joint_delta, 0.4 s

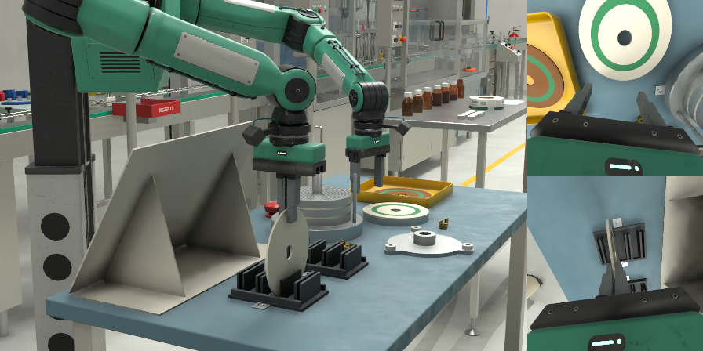R joints 84 95 -107 109 -97 68 -46, 389 -582 144, -1 0 -100, -87 49 1, 3. L joints 79 12 -109 79 83 -68 25, 597 0 66, 0 0 -100, -71 -71 0, 77. Torso joints 789. Base. Camera 342 -1879 477, 1 98 -20, 100 -1 0

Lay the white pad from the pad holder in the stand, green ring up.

R507508517508506523497497 L500500500501500500500500 B500500500
